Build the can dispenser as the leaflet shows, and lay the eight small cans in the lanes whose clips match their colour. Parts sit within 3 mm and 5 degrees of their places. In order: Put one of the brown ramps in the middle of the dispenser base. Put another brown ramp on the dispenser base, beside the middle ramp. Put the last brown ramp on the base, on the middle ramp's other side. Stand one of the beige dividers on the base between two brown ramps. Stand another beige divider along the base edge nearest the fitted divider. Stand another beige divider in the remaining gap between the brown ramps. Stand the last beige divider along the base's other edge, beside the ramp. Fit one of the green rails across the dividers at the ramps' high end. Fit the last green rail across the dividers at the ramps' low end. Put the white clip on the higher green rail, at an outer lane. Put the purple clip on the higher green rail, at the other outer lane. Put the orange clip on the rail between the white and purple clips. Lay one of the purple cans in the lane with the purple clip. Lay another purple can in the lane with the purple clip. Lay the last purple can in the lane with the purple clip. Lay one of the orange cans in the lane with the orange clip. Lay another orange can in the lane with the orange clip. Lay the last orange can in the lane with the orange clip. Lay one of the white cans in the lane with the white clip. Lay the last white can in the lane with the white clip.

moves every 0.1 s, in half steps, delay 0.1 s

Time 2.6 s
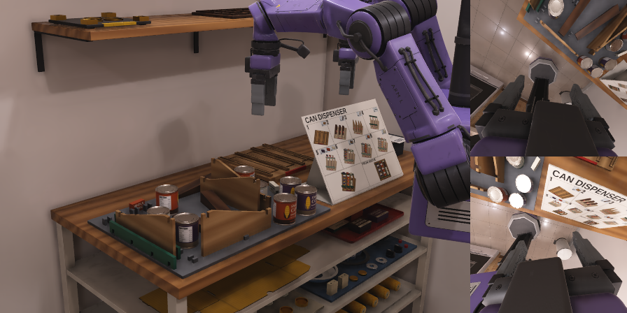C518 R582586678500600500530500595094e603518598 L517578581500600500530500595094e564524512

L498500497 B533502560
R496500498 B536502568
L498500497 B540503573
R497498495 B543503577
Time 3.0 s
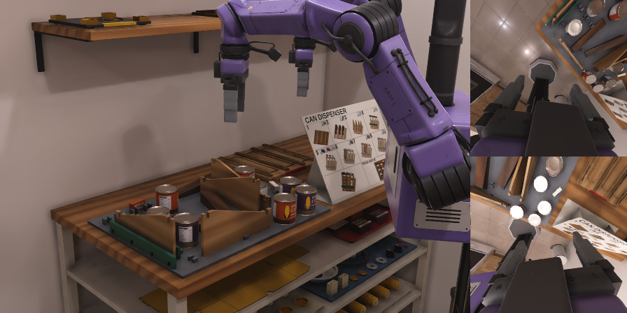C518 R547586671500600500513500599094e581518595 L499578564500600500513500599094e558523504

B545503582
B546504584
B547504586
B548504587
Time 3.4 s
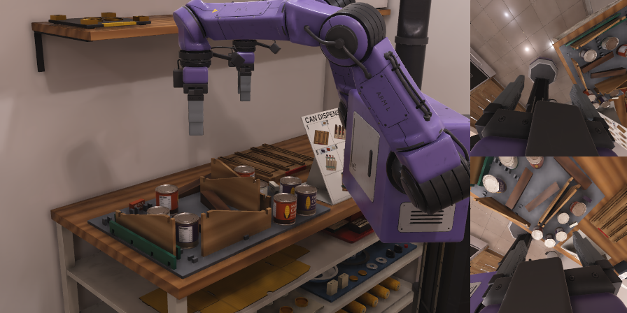C518 R501586652500600500491500600094e552518586 L479578536500600500491500600094e550523491

B548504586
B548504586
L502500496 B546504584
B545504580
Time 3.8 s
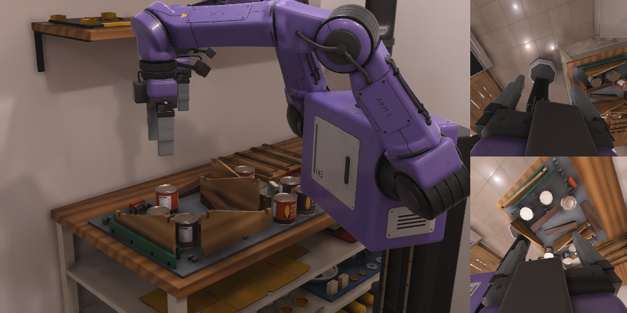C518 R458586619500600500466500594094e524518568 L465578502500600500466500594094e545523476

B542503577
L504498501 B540503571
B536503566
B533502560
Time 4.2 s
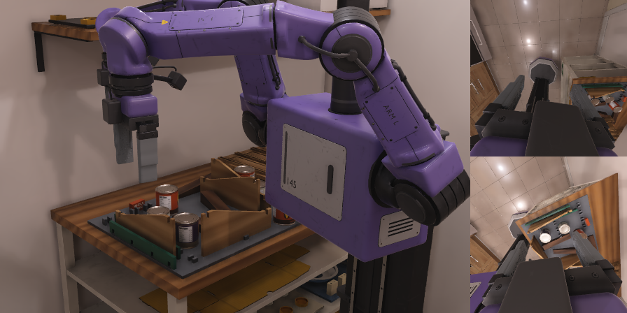C518 R428586582500600500446500584094e503518547 L461578469500600500446500584094e545523462

B529502551
R503498503 B525502544
R502498505 B520501536
B515501527
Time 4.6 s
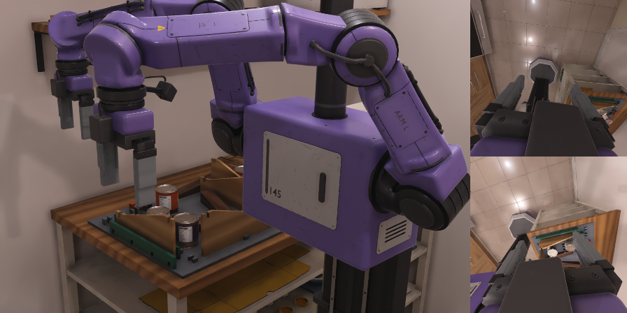C518 R412586552500600500434500575094e492518529 L462578446500600500434500575094e546523452

L502498505 B510501519
R504500506 B505501511
R504500506 L499498506
hold
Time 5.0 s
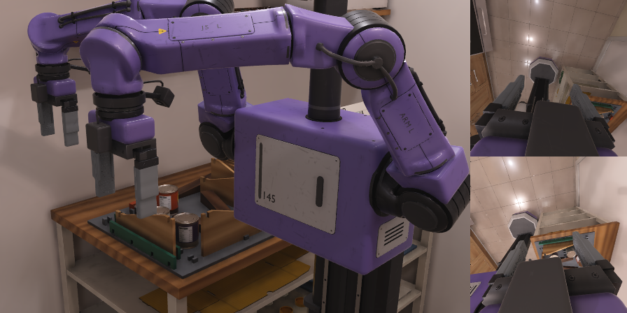C518 R407586541500600500430500571094e488518523 L463578438500600500430500571094e546523448

hold
hold
hold
hold
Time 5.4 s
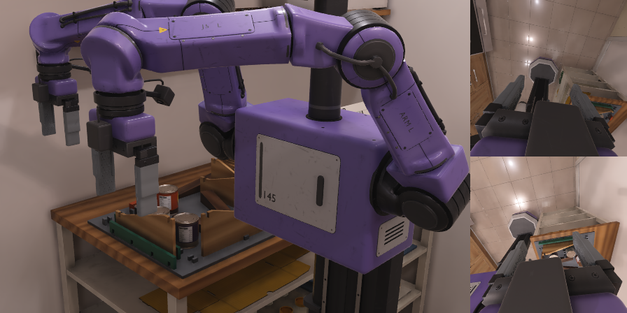C518 R408586542500600500430500571094e488518523 L463578438500600500430500571094e546524448

hold
hold
B500500500
E490499
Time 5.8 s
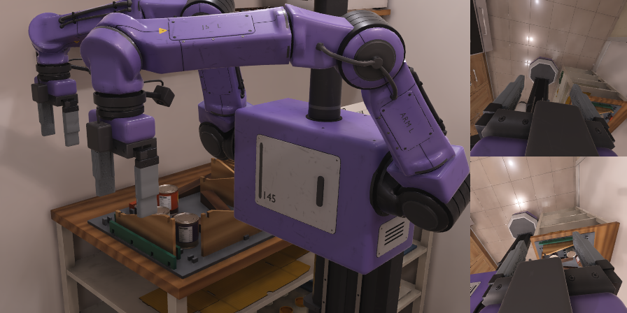C518 R408586542500600500430500571094e488518523 L463578438500600500430500571094e546524448

E467497
E434494
E399491
E371489
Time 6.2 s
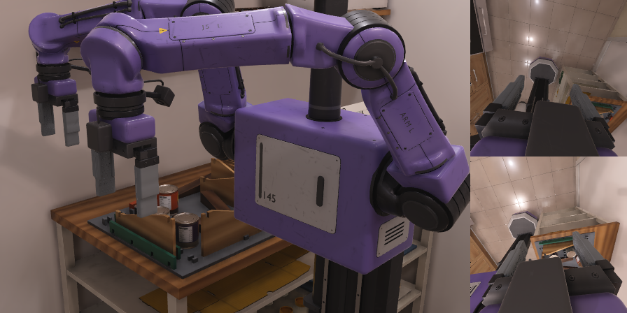C518 R408586542500600500430500571094e488518523 L463578438500600500430500571094e546524448

E353487
E348487
E355487
E375489
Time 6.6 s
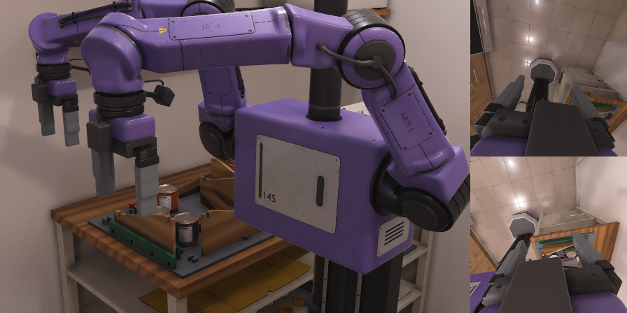C518 R408586542500600500430500571094e488518523 L463578438500600500430500571094e546524448

E405492
E442495
hold
hold
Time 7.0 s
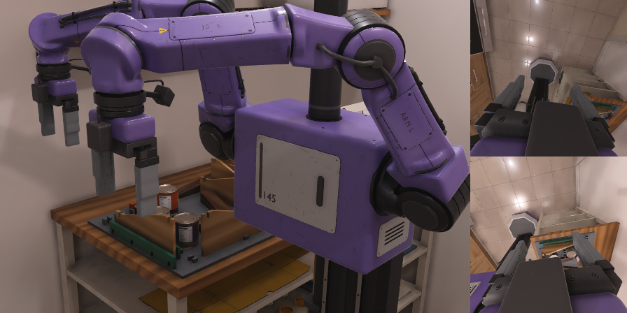C518 R408586542500600500430500571094e488518523 L463578438500600500430500571094e546524448

hold
hold
hold
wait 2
B496500500
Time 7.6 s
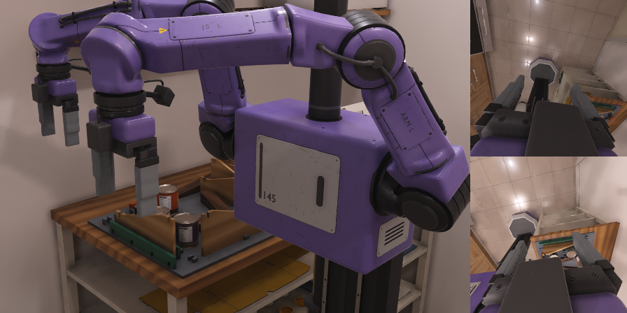C518 R408586542500600500430500571094e488518523 L463578438500600500430500571094e546524448

B489500500
B481500501
B473500503
B465500504
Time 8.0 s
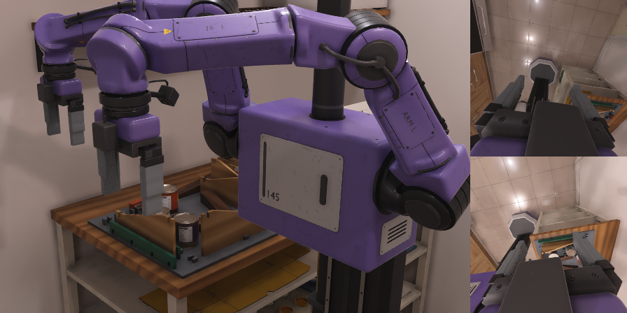C518 R411586546500600500430500571094e491518526 L465579442500600500430500571094e549524451

B458500504
B451499504
B445499504
B439499502
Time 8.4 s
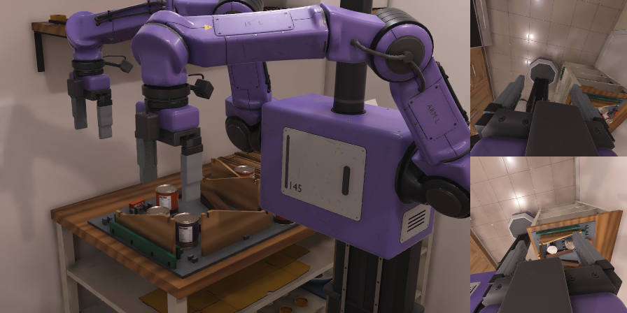C518 R424586558500600500430500571094e503518537 L479578454500600500430500571094e560524463

B435500500
B430500500
B427499501
B425499502
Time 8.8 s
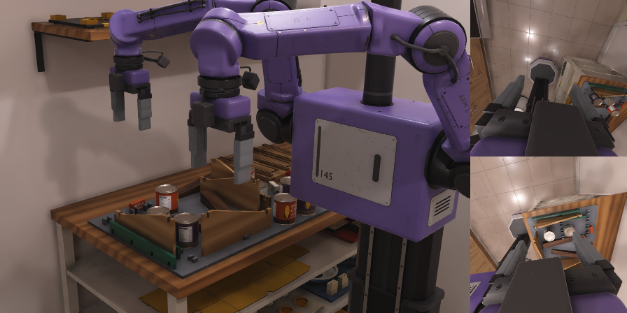C518 R443586577500600500430500571094e521518555 L498578473500600500430500571094e579524481

B424499500
B423500499
B424500499
B425500500
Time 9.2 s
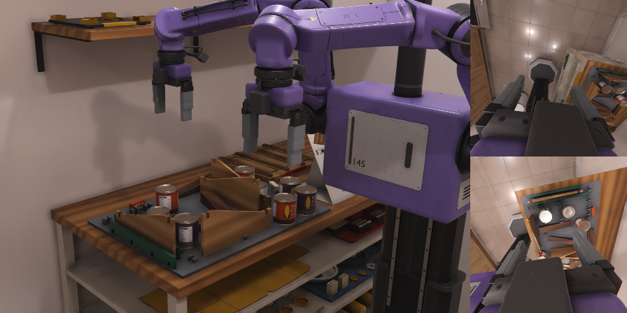C518 R465586598500600500429500571094e543518577 L521578495500600500429500571094e601524503

B427500500
B430500500
B435500500
B439500501
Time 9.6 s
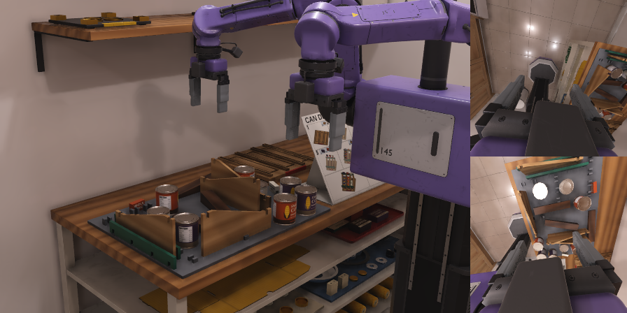C518 R486586619500600500429500571094e564518598 L542578516500600500429500571094e622524524

B444500501
B450500500
B458500500
B465500500
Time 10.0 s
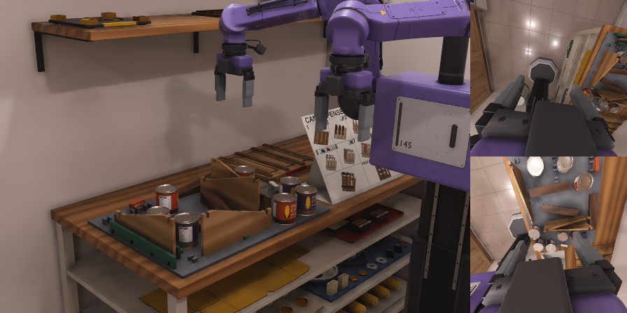C518 R502586635500600500429500571094e581518614 L558578531500600500429500571094e639524540

B472500500
B480500500
B489500500
hold
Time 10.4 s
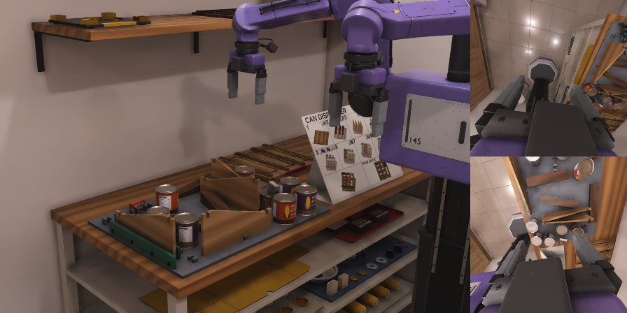C518 R509586642500600500429500570094e589518623 L565578539500600500429500571094e648524549

hold
hold
hold
hold
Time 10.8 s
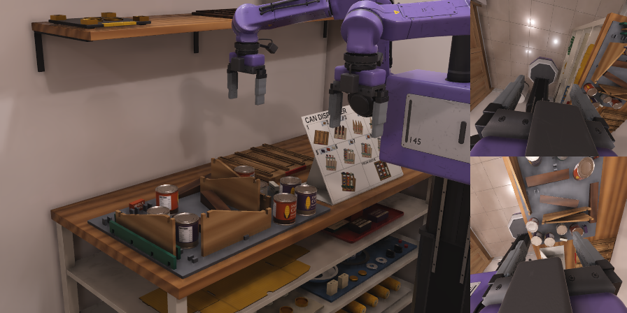C518 R508586641500600500429500570094e590518623 L565578538500600500429500571094e648524550

hold
hold
hold
hold
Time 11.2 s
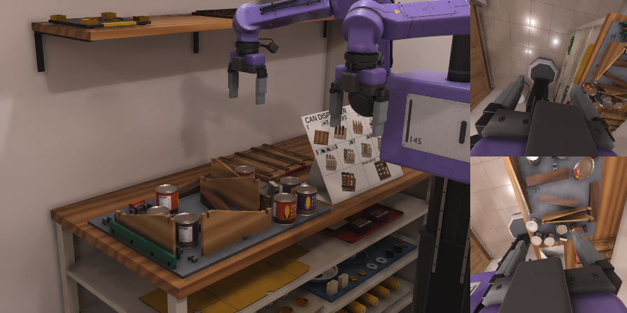C518 R509586642500600500429500571094e590518623 L565578539500600500429500571094e648524550

R491522489499492498500
R483548480497482497500
R472582466492464494500
R463602455488448492500e427512509
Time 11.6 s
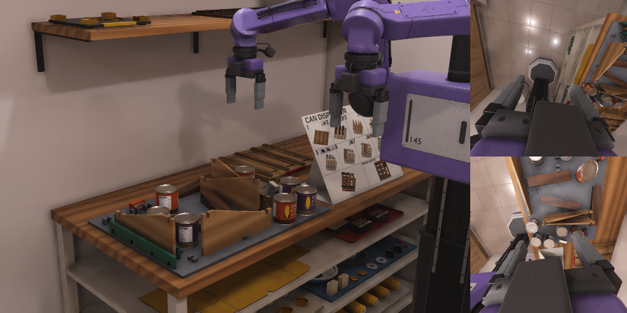C518 R507591640501600499425501566094e588518624 L565578539500600500429500571094e648524550

R459612451484436490500
R458612449482428491500
R462608451479426494500
R464602454476424496464e409534531
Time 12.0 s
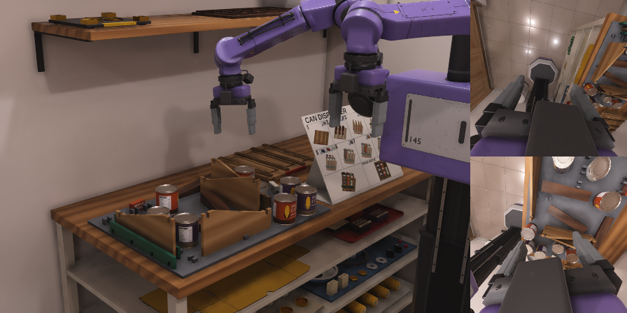C518 R500610632509599492406512533094e574521626 L565578538500600500429500571094e648523550

R466598456475424498500e409542531
R466596456473424499500e409550531
R464598454472426500500e409558531
R464602454470426502500
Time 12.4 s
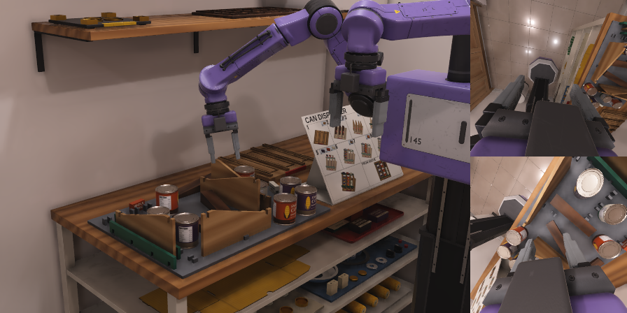C518 R494627624518597484402515486058e557528632 L565578539500600500429500571094e648524550

R463608453469428503500
R460612452467430504500
R465608459471442506500
R472598466477456506500e442590509
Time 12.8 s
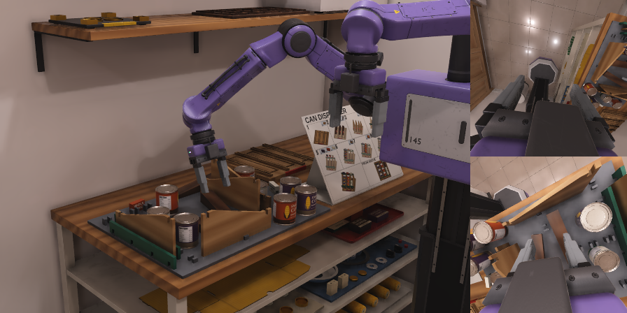C518 R488646616526593476418509444058e541541637 L565578539500600500429500571094e648524550

R483576480484472506500e462568501
R493552488490482503500
R497528497
hold
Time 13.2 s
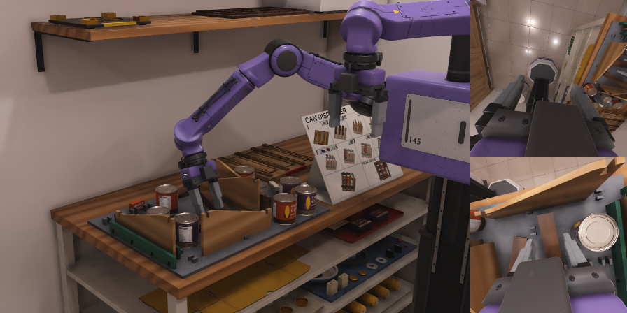C518 R485659612529591472429501430058e533555638 L565578538500600500429500571094e648524550

hold
R500500500
hold
R502504499
R502526499498500501500
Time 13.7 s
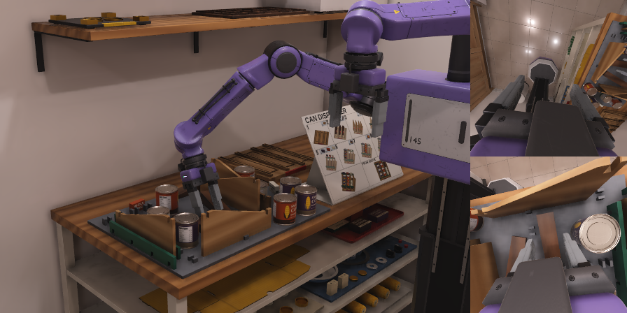C518 R485660612529591472429501429058e533556638 L565578539500600500429500571094e648524550

R503550500
R501560502
R500554500
R500534500
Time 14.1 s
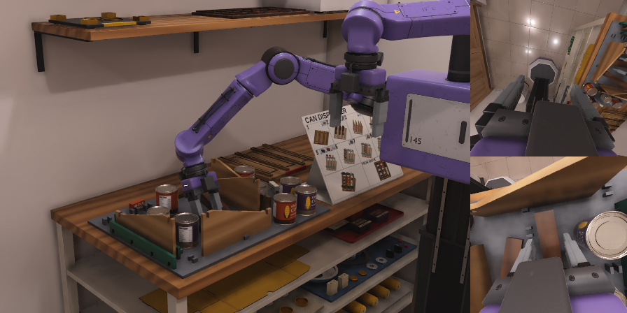C518 R485668612529591471429500429058e531560638 L565578539500600500429500571094e648524550

hold
hold
hold
hold
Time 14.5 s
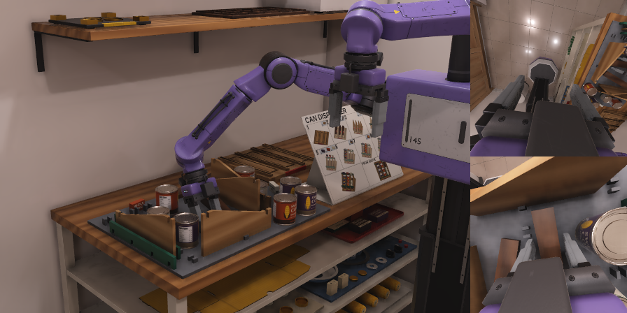C518 R485671612529591471429500429058e530563638 L565578539500600500429500571094e648524550

R498500501500500500460
R497500500500500500460
R500500500500500500460
R500500500500500500490
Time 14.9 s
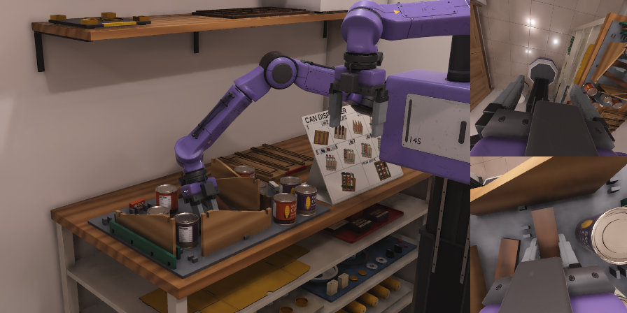C518 R485671612529591471429500429039e530563638 L565578539500600500429500571094e648524550

R502500499500500500490
R500500500500500500490
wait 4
R500472500
R500442500
R502398499e525430502
R503372497e535418505
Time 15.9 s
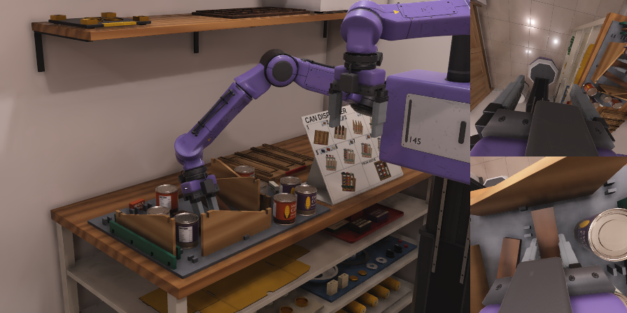C518 R485667612528591471429499429039e531560639 L565578539500600500429500571094e648524550

R502358496e539416506
R500362497e539426512
R501382504
R505406519
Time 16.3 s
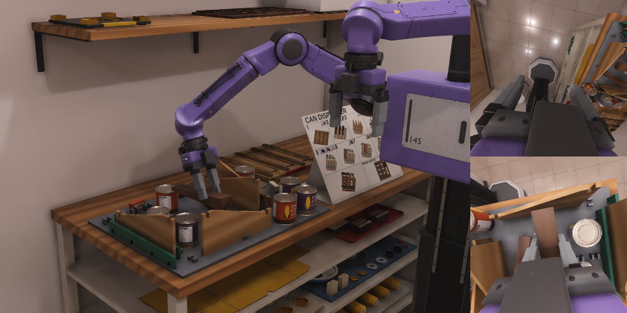C518 R485644612528591471429499429039e537546640 L565578538500600500429500571094e648523549

R516434557
R527456595
R537476628499496498500e527460561
R542490644500496500500e527468561
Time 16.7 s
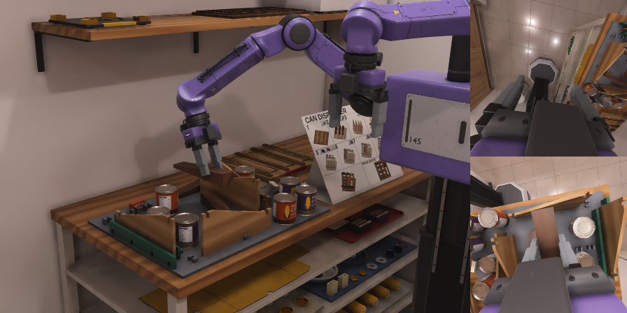C518 R487631620528591471429499429039e543537646 L565578538500600500429500571094e648524549

R543500649506510498500e528470549
R541502646516530497500e528472534
R536502634526552494500
R530502621535566495500
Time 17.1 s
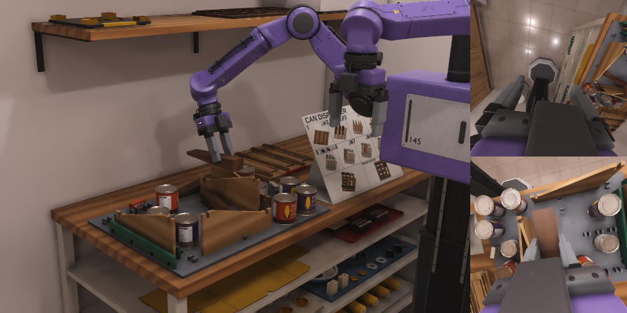C518 R494630645527592471425501433039e548531655 L565578539500600500429500571094e648524549

R527500608536574496500
R524500597534576497500
R521500591531578500500e513490466
R519500588530578501500e508496462
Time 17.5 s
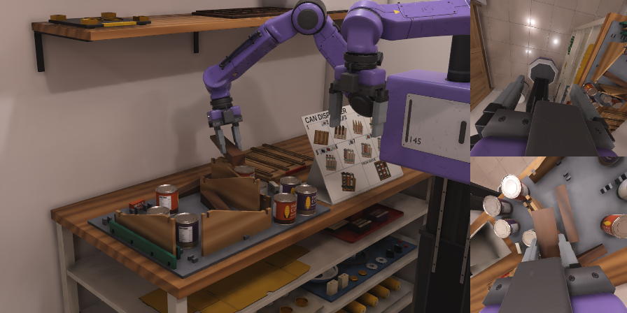C518 R499630664519596480405513471039e552528653 L565578539500600500429500571094e648524549

R518500584528578503500e505498465
R517498580525578505500e503500469
R518500578524580506500
R518498578523580509500
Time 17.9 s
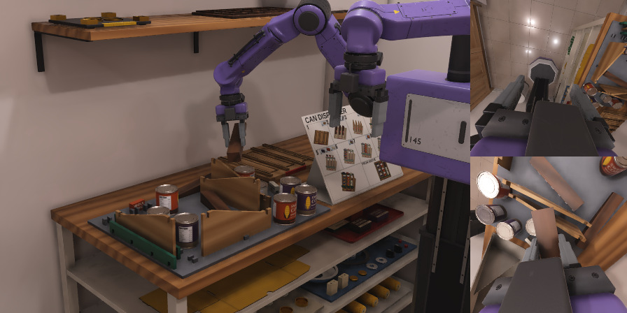C518 R502631679511599489403513520039e553527648 L565578539500600500429500571094e648524550

R517498577520578509500
R516498575519578513500
R516500572516578513500e491508486
R517500574514580517500e490510488
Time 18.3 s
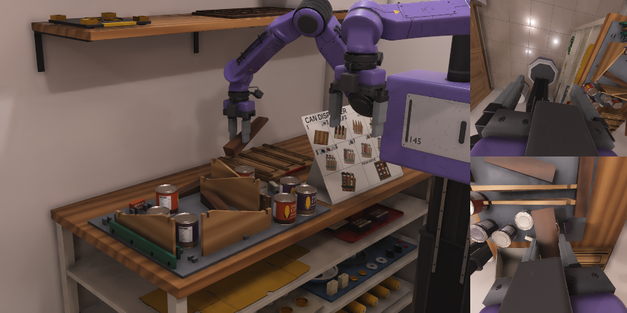C518 R505631693502600498423503564039e553527645 L565578539500600500429500571094e648524550

R517498574513578518500
R517498577511578519500
R517498577509578521500
R518498578506578523500
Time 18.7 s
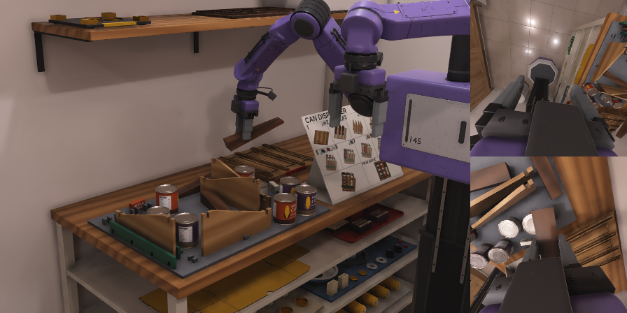C518 R508631706492599507462490592039e551529644 L565578539500600500429500571094e648523550

R518496581505578525500e490508519
R519496583503578526500e489508525
R520496587503576529500e490508532
R522498591500576531500e493504545
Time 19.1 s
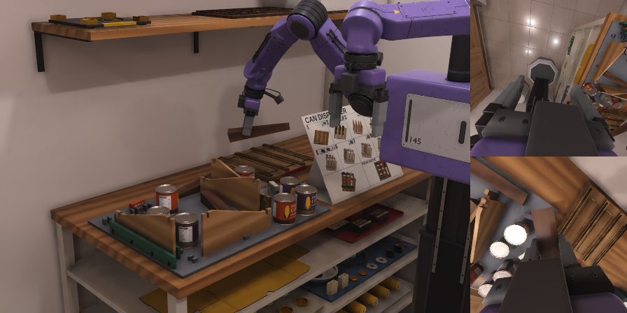C518 R511630720484597516510485598039e549530648 L565578539500600500429500571094e648524549

R525498599497576534500
R528496609497576534500
R533496624496562529500
R537496638498544523500
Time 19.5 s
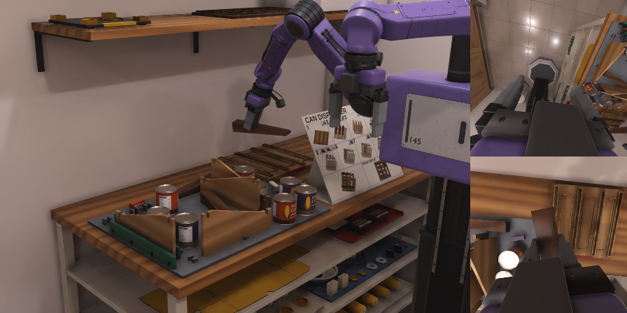C518 R515630737474593525555493583039e549531657 L565578538500600500429500571094e648524549

R539498647499522511500e488540601
R542500647e474562594
R539506637e470576585
R533518618e474580579
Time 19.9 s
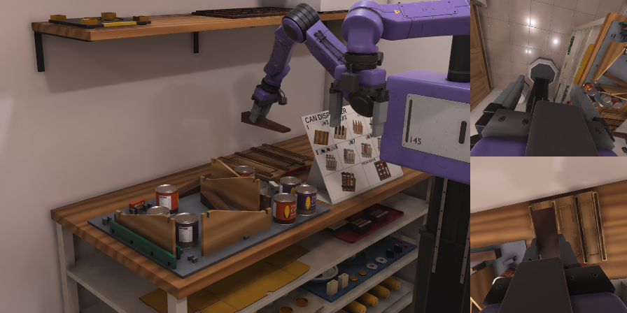C518 R521630761471591529571501570039e547536674 L565578539500600500429500571094e648524549

R524540582e483570564
R514564548e486562548
R504596517e483564535
R501618502e485566536
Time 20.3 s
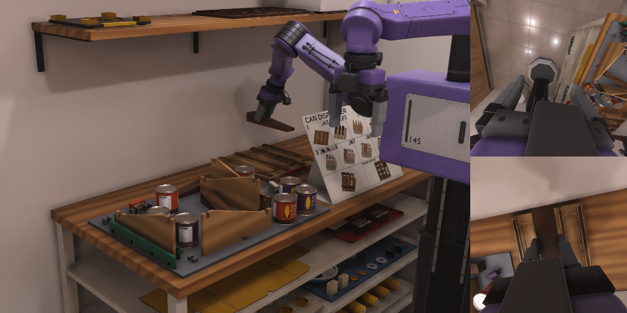C518 R526636778471591529571500570039e544549687 L565578539500600500429500571094e648524549

R499626496e491562533
R499614496e500552534
R500588497e502542527
R500558497
